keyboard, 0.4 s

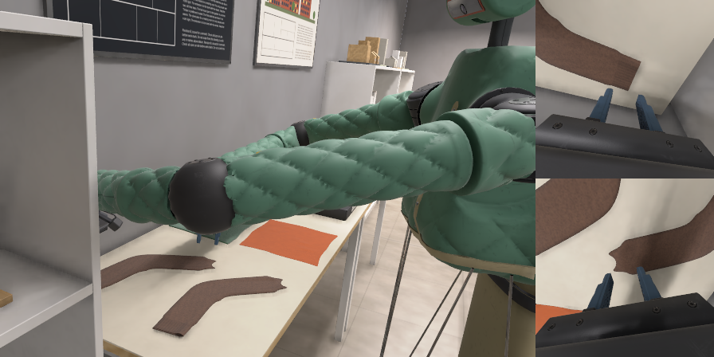R -138 534 1136, -6 100 0, -100 -6 -5, 42. L -438 534 962, -13 98 12, -42 6 -91, 42. Base. Camera 618, 2 28 96, 100 -8 0

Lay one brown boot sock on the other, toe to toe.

R> d6 f31 s2 L> d5 f30 s3
